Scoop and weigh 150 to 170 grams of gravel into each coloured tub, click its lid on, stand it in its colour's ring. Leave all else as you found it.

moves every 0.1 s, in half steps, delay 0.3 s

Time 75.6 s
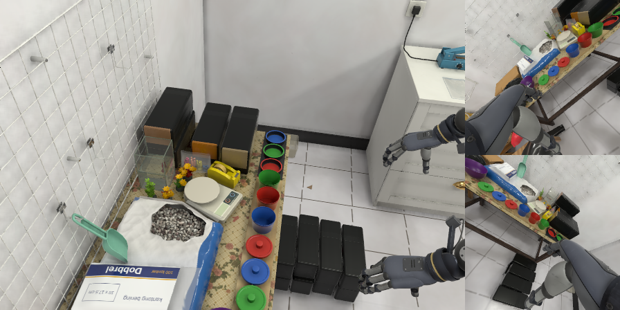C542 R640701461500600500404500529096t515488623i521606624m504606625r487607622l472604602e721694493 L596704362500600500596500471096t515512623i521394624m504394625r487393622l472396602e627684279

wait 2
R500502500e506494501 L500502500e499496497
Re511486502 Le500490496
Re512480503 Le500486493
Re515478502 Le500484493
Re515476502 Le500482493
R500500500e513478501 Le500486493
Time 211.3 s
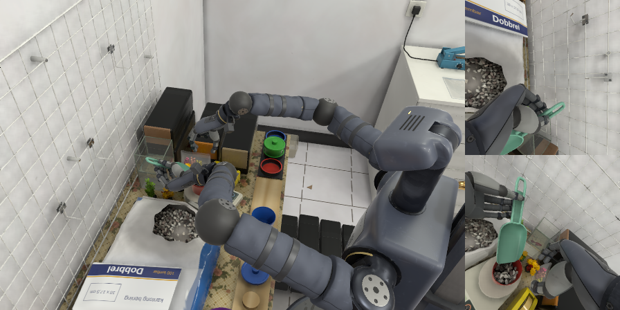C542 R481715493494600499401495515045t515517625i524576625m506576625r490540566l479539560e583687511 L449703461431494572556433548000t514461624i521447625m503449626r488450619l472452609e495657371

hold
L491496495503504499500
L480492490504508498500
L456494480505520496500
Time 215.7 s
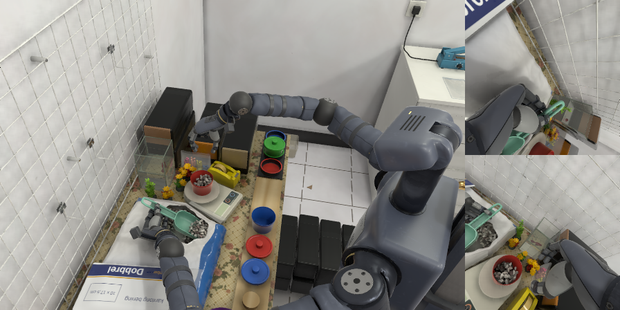C542 R481714493494600499401494515045t515517625i524576625m506576625r490540566l479539560e583687511 L445735443500496600561421497000t515461624i519447625m504449626r488451619l473452609e492705323

L479510485498490477500
L476510478496486479500t500472487i499515493l501503499
L474510474497484482500i498513494
L475510473499482483500
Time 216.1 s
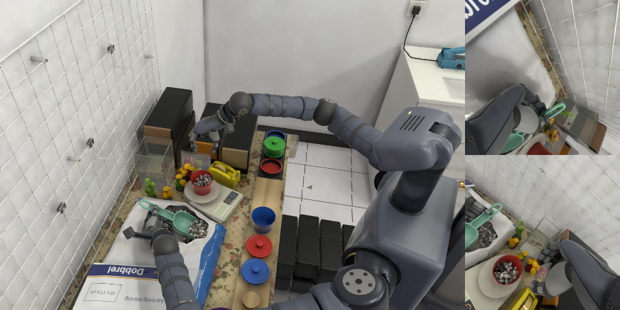C542 R481715493494600499401495515045t515517625i524576625m506576625r490540566l479539560e583687511 L443736443497499600549413500000t514462624i520448625m504449626r488450620l472450609e491701324

L476512471500480481500t502472487i502515493
L476514471498480480500i499514494r500503498
R502502497 L477514472499482478500t501471487i497512495r500503498
R508506486 L481514470500482474500i495510496m501507496l501504498
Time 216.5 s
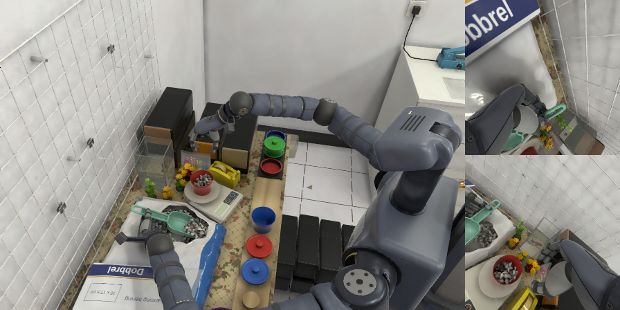C542 R481714493494600499401494515045t515517625i524576625m506576625r490540566l479539560e583687511 L437737438486501599537407507000t514462624i521448625m504449626r488450620l471450610e491699324

R518510471 L485512467501482472500i497513494l501503499
R533516450 L490506466502482473500
R545522434499500497500 L497502467502482473500
R553528425500498496500 L503498472505484470500e502490485
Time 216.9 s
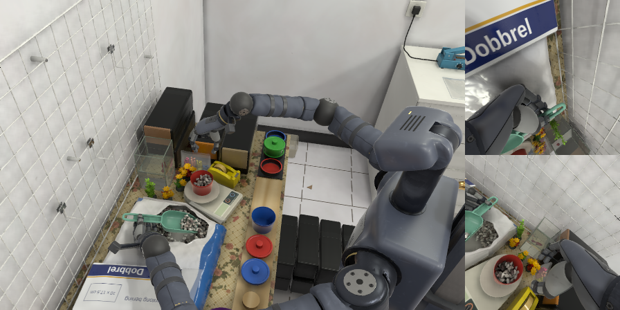C542 R482715492494600499401494515045t515517625i524576625m506576625r490540566l479539560e584687512 L433738433473505596520403510000t514462624i523448625m504449626r488451620l472452609e491699323

R556528421 L508494479507486466500e501486487
R564532403 L511488483508486460500e502492489
R557524420499498497500 L515486491510488461500e501498494
R557528420 L518488494510490461500t502471487l502503498
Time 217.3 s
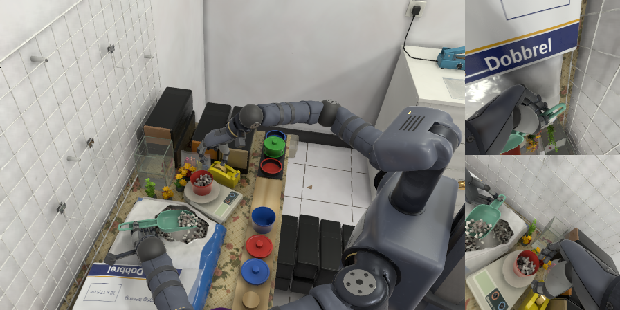C542 R490719481495600499401495515045t515517625i524577625m506576625r490541566l479539560e587689514 L432739427463509592500400510000t514462624i524448625m504450626r488450620l472452609e492697320

R556528421500498496500e490508494 L518488497510492464500
R557528420e483508489 L518490497508494472500
R557526420499498497500e481514488 L515492498505494480500t503471487i496514493
R557528420499498497500e474514484 L509494501502496489500
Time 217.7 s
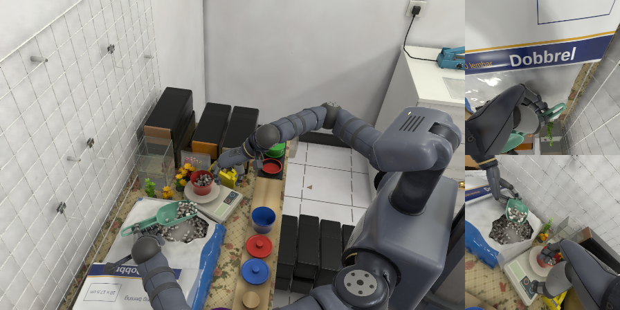C542 R504725462496600499401496513045t515517625i524577625m506576625r490541566l479539560e589693514 L434736424457515589471404502000t514462624i524448625m504449626r488450620l472452609e492696318

R556528421500498496500e465518476 L504494505499498497500
R554528420e460522470 L498492511496498510500
R549530424499498497500e459522468 L496486518492494521500
R537534433 L497478528488490530500
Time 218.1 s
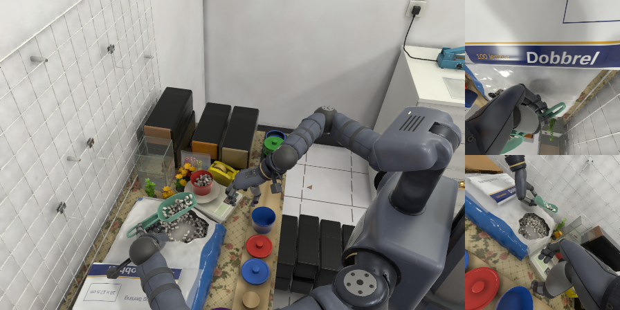C542 R517732443498600500401498512045t515517625i524577625m506576625r490541566l479539560e582696510 L437735424456518588457410496000t515462624i522447625m504449626r488450619l473452609e492695317

R524538446501498498500 L498474534487488537500
R510538461 L501472536487488537500i498516493r500502499
R500532477 L505474534487490532500
R498518487 L505480526490492524500
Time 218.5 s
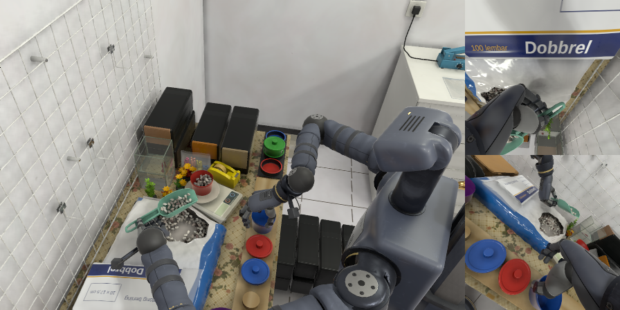C542 R527739428500600500401500511045t515517625i524577625m506576625r490541566l479539560e574702502 L436731429449515584473404501000t514461624i522447625m504449626r488450619l473452609e490691321

R499506494 L504488517494494517500
L502492508497496508500
R500500500
hold
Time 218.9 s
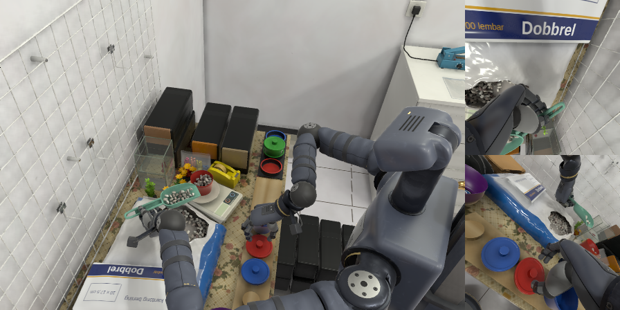C542 R527744424500600500401500510045t515517625i524577625m506576625r490541566l479539560e572704500 L436727434441511580492401508000t514461624i521447625m504449626r488450619l472452609e489689326

hold
hold
hold
hold
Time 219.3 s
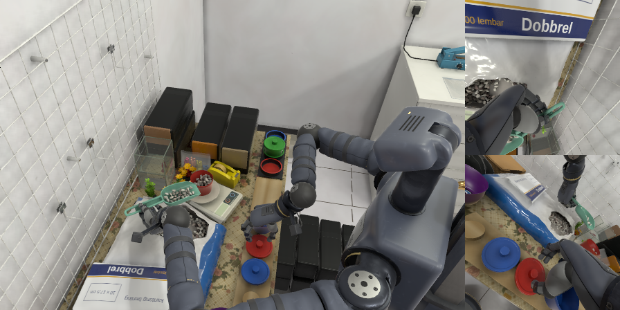C542 R527744424500600500401500510045t515517625i524577625m506576625r490541566l479539560e572705500 L437726436439510579496401509000t514461624i521447625m504449626r488450619l472452609e488689327

hold
Lt505472487l501502499
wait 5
R501508498
R503518499
R503528499
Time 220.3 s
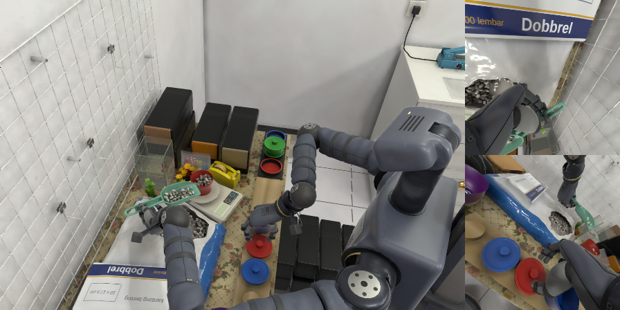C542 R527744424500600500401500510045t515517625i524577625m506576625r490541566l479539560e572705500 L437726435439510579496401509000t515461624i521447625m504449626r488450619l472452608e488689327

R502532501
R500528500
R500520500
R500510500
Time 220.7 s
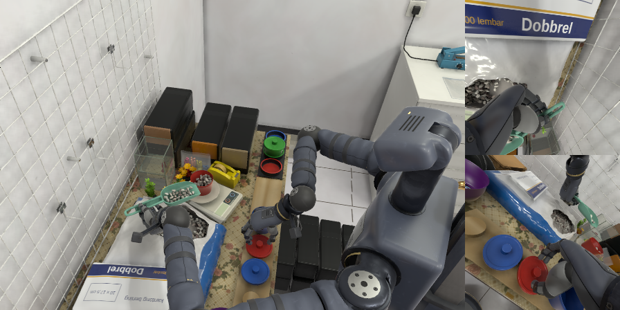C542 R527749424500600500401500510045t515517625i524577625m506576625r490541566l479539560e573707499 L437726435439510579496401509000t515461624i521447625m504449626r488450619l472452608e488689327

hold
Rt500501500
Rt500509500i500492500m500492500
Rt500512500i500488500m500488500
Rt500513500i500488500m500488500
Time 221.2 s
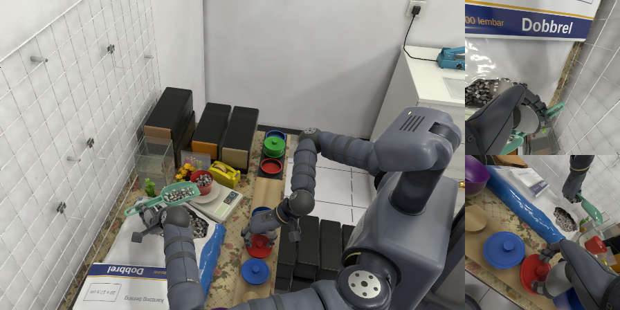C542 R527752424500600500401500510045t515517625i524576625m506576625r490541566l479539560e574709499 L437726435439510579496401509000t515461624i521447625m504449626r488450619l472452608e488689327

Rt500513500i500489500m500490500
Rt500505500i500494500m500495500
Rt500508499i500496500m500500499 L500500500i499517492l500501500
Rt500508498i499497499m500496498
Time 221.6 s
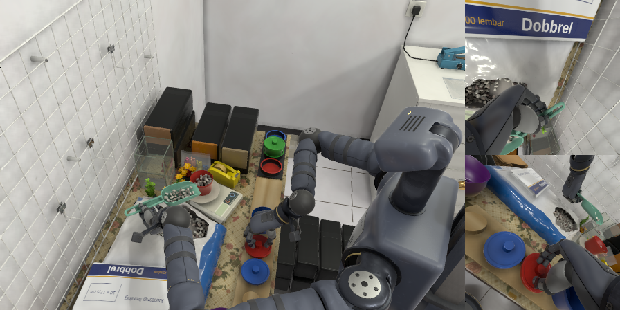C542 R527752424500600500401500510025t515525625i524565626m506565626r490541566l479539560e574709499 L437726435439510579496401509000t515461624i521447625m504449626r488450619l472452608e488689327

Rt501518494i498492497m500491496r500500498l500500498
Rt502526491i498488496m499487495r500500497l501500497
Rt503524491i498488496m499487495
Rt502524491i498488496r500500497l501501497
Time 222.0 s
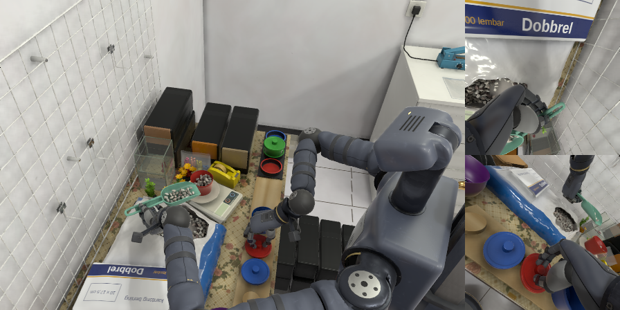C542 R527752424500600500401500510017t515530625i524561626m506564625r490541566l479539560e574709499 L437726435439510579496401509000t515461624i521447625m504449626r488450619l472452609e488689327

Rt502523491r500500497
Rt502522492i498489496l500500498
Rt502520492i498490496m500489495r500500497l500500498
Rt502519494i498491497m500490496l500500498 Lt505472487l501502499
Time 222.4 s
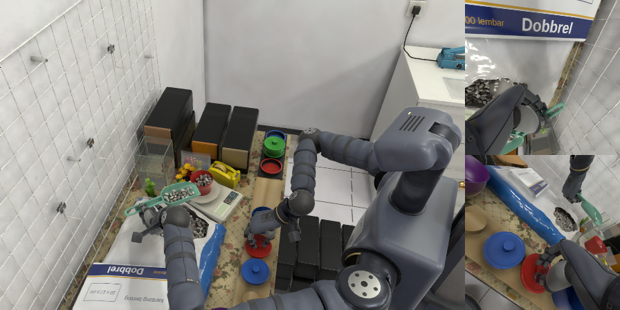C542 R527752424500600500401500510012t515533624i524559625m506562625r490540562l479540556e574709499 L437726435439510579496401509000t515461624i521447625m504449626r488450619l472452609e488689327

R502498501t501517494i499492497m500491496r500500497l500501498
R502490501l500501498
R500474500t501514496i499494498m500492497r499501498e493480503
R497454501t500511497i499495499m500494498l500501498
R493438507
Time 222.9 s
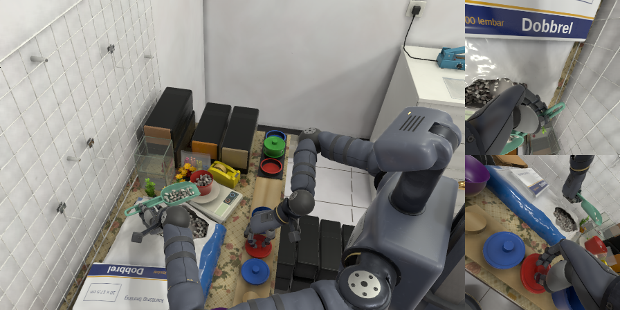C542 R527752424500600500401500510013t515533624i523559625m506562625r491540559l479540553e574709499 L437726435439510579496401509000t515461624i521447625m504449626r488450619l472452609e488689327

R486430519r500501499
R476430542t501510497i499496498
R468438567r500502499
R464448588e554462550
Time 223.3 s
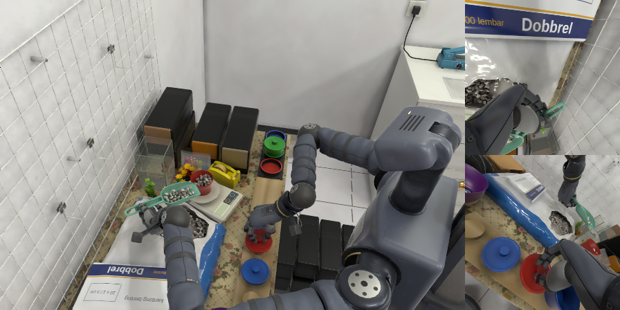C542 R527743424500600500401500510014t515532624i524559625m506562625r490541557l478541551e572704500 L437726435439510579496401509000t515461624i521447625m504449626r488450619l472452609e488689327

R460458602e562468548
R450464603t501512496m500493497e556476539
R439472599t501514495i499494498m500492496e537484523
R426478593t502517495i498493498m499491496e517490511
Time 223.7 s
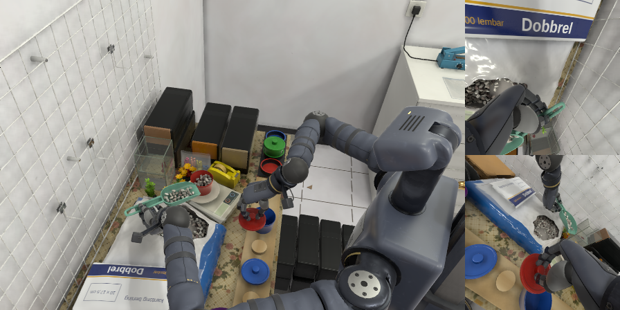C542 R519729440500600500401500510014t515532624i524559625m506562625r490543556l478542551e582694510 L437726435439510579496401509000t515461624i521447625m504449626r488450619l472452609e488689327

R417484589t502520493i498491497m499489495e501488503 Lt506472487l502502499
R412488582t502521493
R414490574
R422492562t502520493
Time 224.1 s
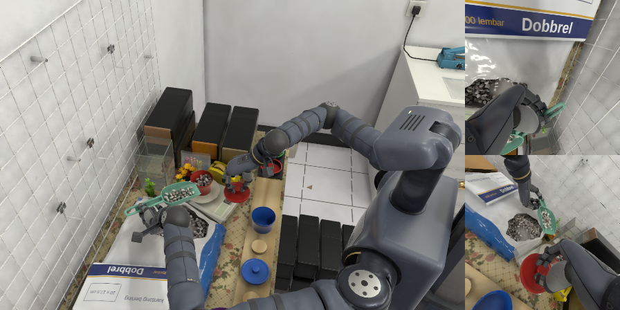C542 R505723461501600500401501510013t515532624i524559625m506562625r490543556l478542551e587691513 L437726435439510579496401509000t515461624i521447625m504449626r488450619l472452609e488689327

R430500548
R444504534t502518494
R460506520
R476504509
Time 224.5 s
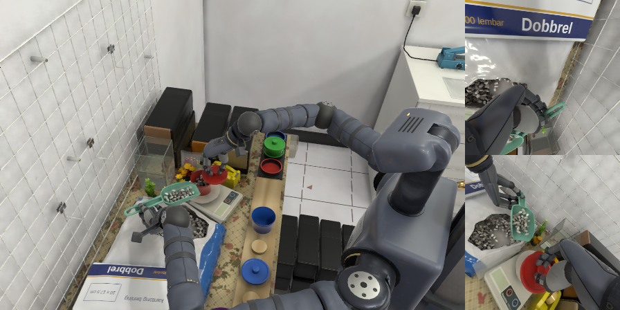C542 R489721475501600500401501510013t515533624i524559625m506562625r490543556l478542551e582690511 L437726435439510579496401509000t515461624i521447625m504449626r488450619l473452609e488689327

Rt501514496i499493498m500491497
Rt501511496i499495498m500493497
R500500500
hold
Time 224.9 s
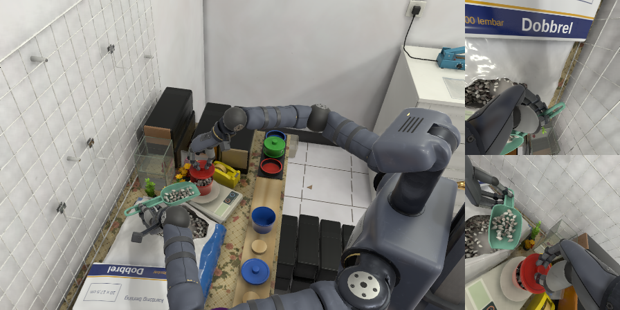C542 R479722480500600500401500510013t515533624i524559625m506562625r490543556l478542551e577690507 L437726435439510579496401509000t515461624i521447625m504449626r488450619l473452609e488689327

Rt501513496
Rt502516495i499494498m500492497
R501506498t502518495i499493498m500491497
R501516498m499491496
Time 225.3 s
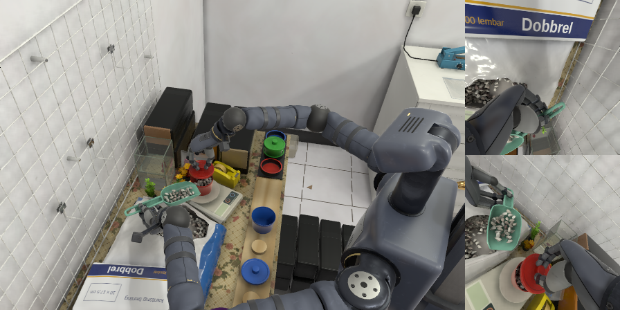C542 R479722480500600500401500510013t515532624i524559625m506562625r490543556l478542551e577690507 L437726435439510579496401509000t515461624i521447625m504449626r488450619l473452609e488689327

R500528500t501517495m499490496
R497538501t501515495m499490496
R498540499t501513496i498494498m500491497
R500536500t501512496
R500530500i499495498m500492496 Ll500503499
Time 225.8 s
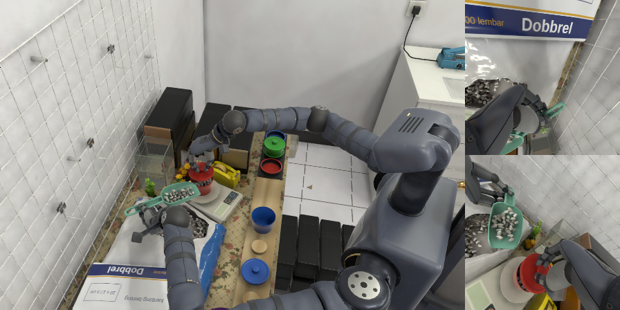C542 R479725480500600500401500510013t515533624i524559625m506562625r490543556l478542551e577692507 L437726435439510579496401509000t515461624i521447625m504449626r488450619l473452609e488689327

R500528500t501511497m500493497
R500538500t501513497i499494498m500491496
R500546500t502517495i498492497
R500550500t502520493i498490496m499488495
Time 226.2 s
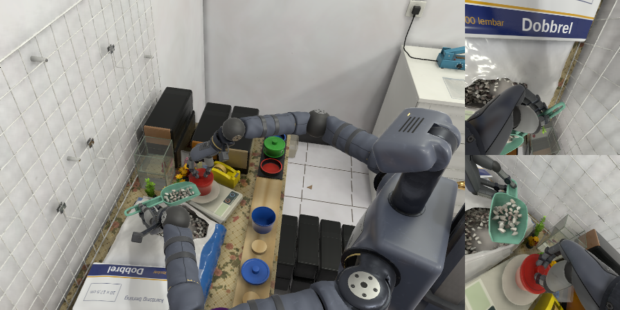C542 R479732480499600500401499510014t515533624i524560625m506563626r490543556l478542551e577696507 L437726435439510579496400509000t515461624i521447625m504449626r488450619l472452609e488689327

R500552500
hold
R501544503t503521493i498491497
R500538504t504525491i498489497m500487495
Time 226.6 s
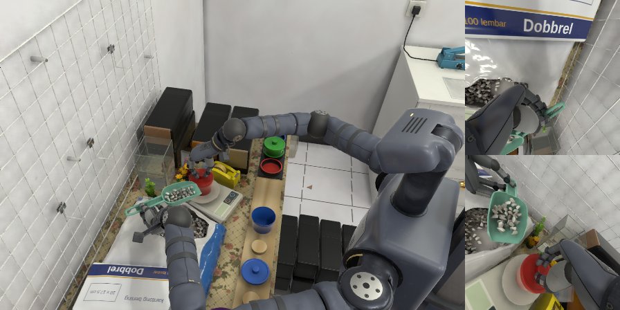C542 R479732480499600500401499510013t514534623i524560625m506563626r490543556l478542551e577696506 L438725435439509579496400509000t515461624i521447625m504449626r488450619l472452609e488689327

R500528504t504526490i498489496m500486494
R500512504
R501494503t503525491m501487495
R501476503t503523491i498491496m501488495
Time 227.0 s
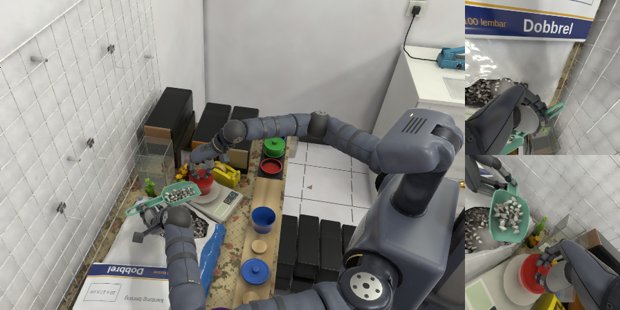C542 R479733479499600500401499510012t514533623i523558625m505562625r490543556l478542551e578697506 L437725435439509579496400509000t515461624i521447625m504449626r488450619l472452609e488689327

R499460502t502519493i498492497m500490496e499476502
R500458500t502514496i498494498m499491496e499476502
R501474498t502512497i499495499m500492497e497484501
Rt501510497i499496499m500493497
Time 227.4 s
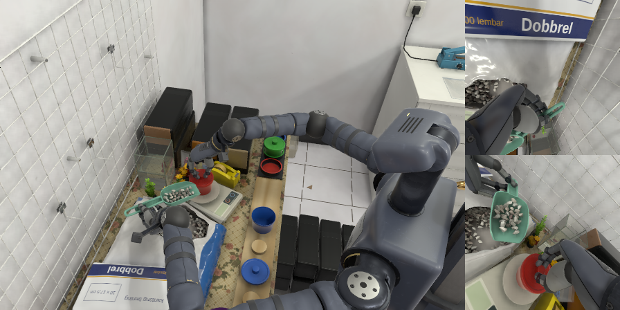C542 R479731480500600500401500510012t515533624i524558625m506562626r490543556l478542551e577694507 L436726436439510579496401509000t515461624i521447625m504449626r488450619l472452609e488689327

R500496500
Rt501509497m500494497
Ri499497499
Rt501510497
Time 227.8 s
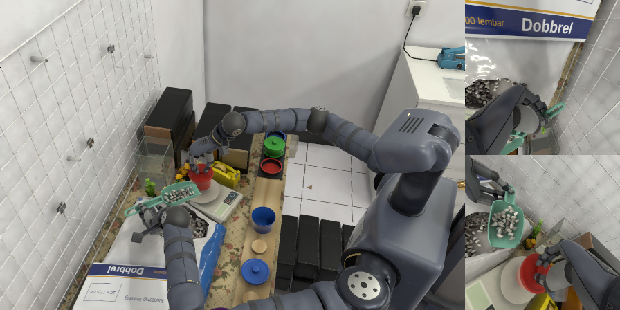C542 R479726480500600500401500510013t515532624i524559625m506562626r490543556l478542551e577692507 L437726435439510579496401509000t515461624i521447625m504449626r488450619l472452609e488689327

Rt501511497i499496499
R506496499t501513496i499495498m500493497
R517490496
R535482493500502500500
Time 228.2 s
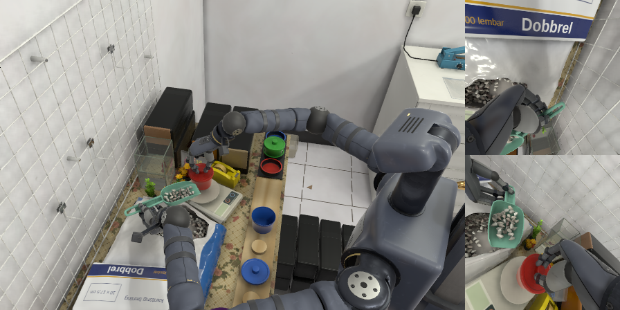C542 R479726480500600500401500510013t515532624i524559625m506562625r490543556l478542551e577692507 L437726435439510579496401509000t515461624i521447625m504449626r488450619l472452609e488689327

R557476491500504500500t501514496i499495498m500492497
R578474492500506500500
R596478493498508499500t502516495i499493498m500491497
R607486494498510499500t502518494m500489496e576492537
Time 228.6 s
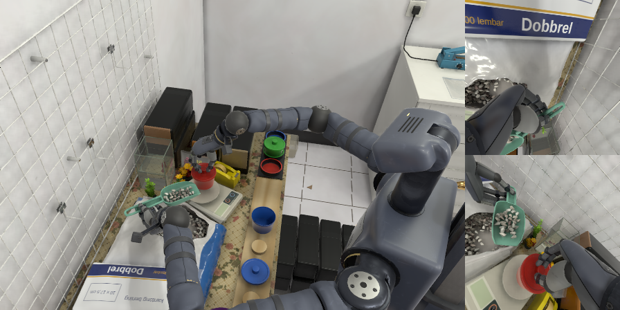C542 R484724479500600500401500511013t515532624i524559625m506562625r490543556l478542551e582691510 L437726435439510579496401509000t515461624i521447625m504449626r488450619l472452609e488689327

R613492497500510500500i498492497
R612496506501512498500t502517494i498493497
R609500518499514497500t502516495i498494498m499490496
R601500534498516499500t502515495
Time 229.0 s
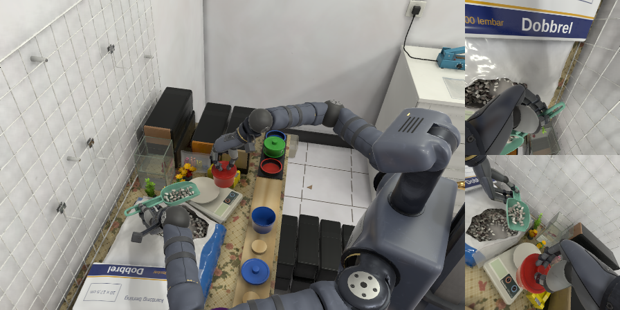C542 R505720478499600500402499518012t515533624i524558625m507563626r490543556l478542551e597690518 L437726435439510579496401509000t515461624i521447625m504449626r488450619l472452609e488689327

R596500550498518499500m499491496
R586502567499520497500t501514495
R573502580499520497500i499494498
R556506589501522498500
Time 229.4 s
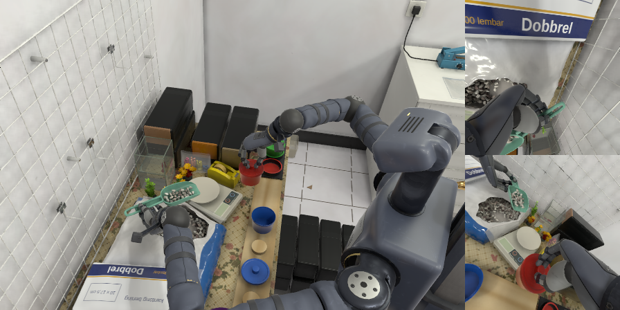C542 R527720483499600500404499528013t515533624i524559625m506562626r490543556l478542551e618690523 L437726435439510579496401509000t515461624i521447625m504449626r488450619l472452609e488689327

R541512593501524498500
R528522588500520500500t501513496i499495498
R520536574500514500500t501515495i498494498
R514548553500508500500
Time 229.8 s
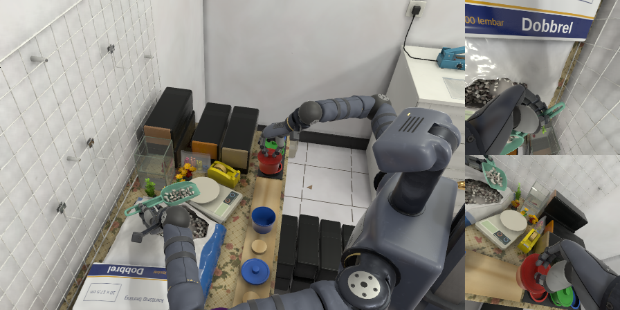C542 R540721498500600500409500541012t515533624i524559625m506562626r490543556l478542551e634689523 L437726435439510579496401509000t515461624i521447625m504449626r488450619l472452609e488689327

R508556533500504500500t501516495m500490496
R504558517e509506496
R501552506e506500499
R502542501e501506498
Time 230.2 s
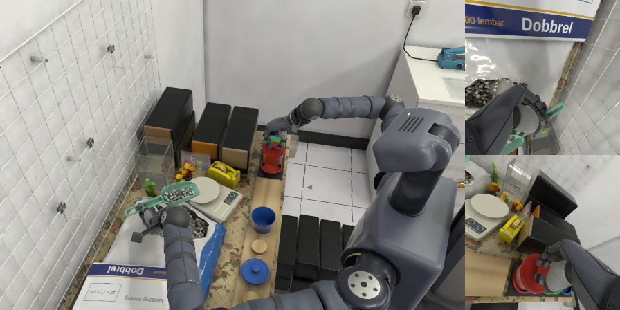C542 R545730515500600499414500551013t515533624i524559625m505562626r490543556l478542551e645690521 L437726435439510579496401509000t515461624i521447625m504449626r488450619l472452609e488689327

R500530500e498510499
R500522500e498508499
R500512500t501513496i499495498m500491496e496500500
R501508498t500511497m500492497
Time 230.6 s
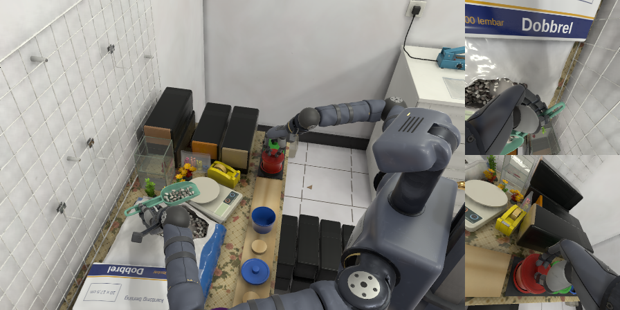C542 R545740516500600500414500551013t515533624i523559625m505562626r490543556l478542551e646691521 L437726435439510579496401509000t515461624i521447625m504449626r488450619l472452609e488689327

Rt500513496m500492496 Lr501502500l502502499
Rt501516495i499494498m500491496
hold
Rt501517494
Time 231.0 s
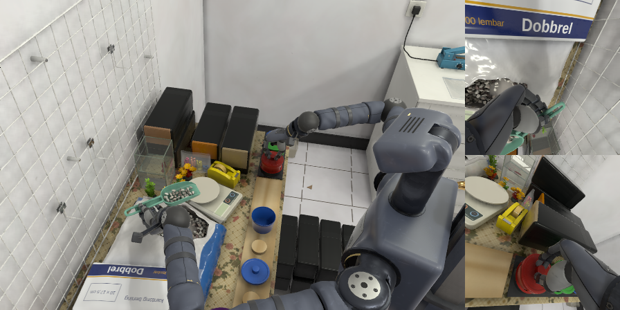C542 R545742516499600500414499551013t515532624i523559625m506562625r490543556l478542551e646691521 L437726435439510579496400509000t515461624i521447625m504449626r488450619l472452609e488689327

Rt500515495m500492497
Rt500506498i500498499m500497498
Rt500499500i500501500m500501500
Rt500498500i500502500m500502500
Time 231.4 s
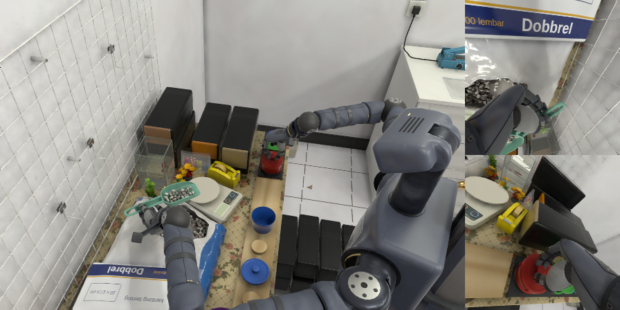C542 R545742516499600500414500551013t515532624i524559625m506562625r490543556l478542551e646691521 L437726435439510579496400509000t515461624i521447625m504449626r489450620l473452609e488689327

Rt500497500i500503500m500503500
Rt500496500i500504500m500504500
Rt499489500i500511500m500510500r500498504l500499503
R502504501t499488501r500499504
Rt499487501i500508501m501509501r500498507l501498506
Rt499490501l500499503
Rm501504500r500500503
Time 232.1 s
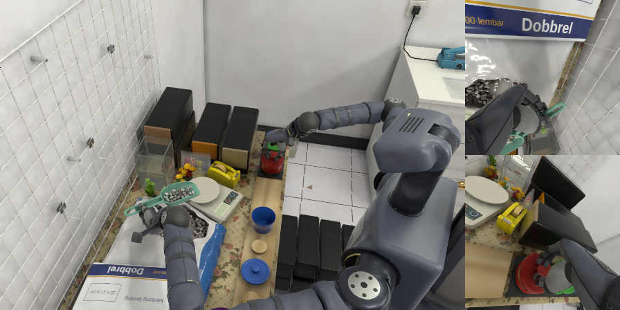C542 R545743516499600500414500551026t516527623i524567625m506569625r490542558l478541552e646691521 L437726435439510579496401509000t515461624i521447625m504449626r489450620l473452609e488689327

R503498499t499494500m501503500r500500502l500500502
R504488498501498498500t500498500m500501500r500500503l501500504
R503472495501496498500t500505500i499498500m500498500r500499502l501500503
R503458488500494500500t501510499i499497499m499496499r500499500l501500501
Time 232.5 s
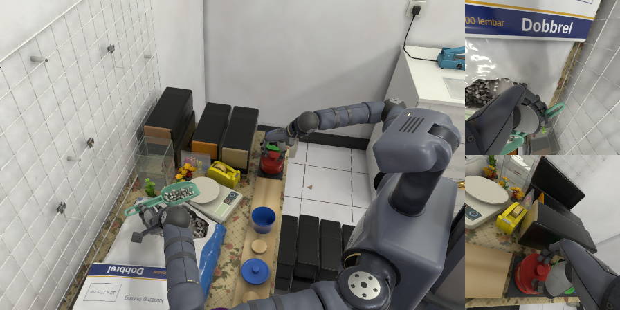C542 R545742516499600500414500552040t515518624i524572626m506575625r490541563l478539556e646691521 L437726435439510579496400509000t515461624i521447625m504449626r489450620l473452609e488689327

R501458472500492500500t500503501i500503501m500502501r500500499
R498466454500492500500t500485502i500515502m500516501r500501500
R493476435500490500500t500473501i500529501m500527501r500500501l500500501
R490486421500490500500t500473498m500524499
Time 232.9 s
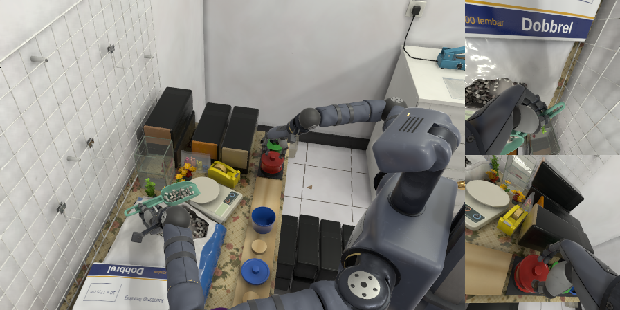C542 R545736515500600500413500549035t515522624i523570625m506574625r490540565l479539559e646690521 L437726435439510579496401509000t515461624i521447625m504449626r489450620l473452609e488689327

R489490415498490499500i500516498m500514499
R490490417498490499500t500492498i500506498
R489492418500490500500i500503499
R487494419500488500500
